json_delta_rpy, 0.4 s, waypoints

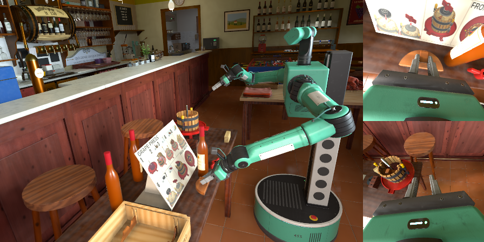R 629 -99 282, 79 21 -58, 25 -97 0, 33. L 489 733 51, 75 1 -66, 1 -100 0, 21. Base. Camera 247 1578 665, 34 -87 -35, -94 -35 -6

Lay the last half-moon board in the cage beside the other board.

{"right": {"position": {"x": -0.9, "y": -0.4, "z": 0.7}}, "left": {"position": {"x": -67.0, "y": -38.5, "z": 112.2}, "rotation": {"roll": -0.4, "pitch": -0.3, "yaw": -0.4}, "grip": 0.00}}
